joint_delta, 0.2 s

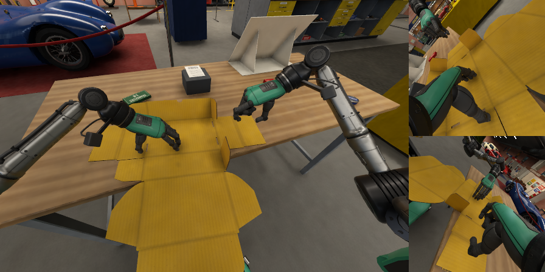R joints 51 43 -17 95 96 -98 -58, 506 -210 871, 0 16 -99, -1 99 16, 33, tips 16 14 109, 15 80 110, 6 43 74, -10 40 66, -21 39 59. L joints 57 40 -44 104 84 -79 -44, 487 80 795, 1 -2 -100, 0 100 -2, 96, tips 15 11 122, 21 -105 124, 4 -107 125, -13 -107 122, -28 -104 102. Torso joints 156. Base. Head -9 35. Camera 188 -12 1192, 64 -12 -76, -15 -99 4

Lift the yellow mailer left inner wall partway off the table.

R454539523482502495440499t500500500m500501500r500500500l500500500 L508491482490481490509500t500501501m498496501 B500500500
